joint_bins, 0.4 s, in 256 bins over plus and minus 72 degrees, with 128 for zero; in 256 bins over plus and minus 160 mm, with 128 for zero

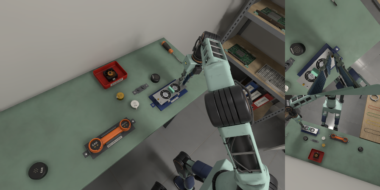R joints -11 47 -67 88 -136 -75 -24, 487 -270 56, 0 0 -100, -61 -79 0, 13. Torso joints 254. Base. Camera 366 335 722, 27 -47 -84, -71 -68 15

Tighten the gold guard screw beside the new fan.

136 118 144 129 115 136 45 24 128 128 128 128
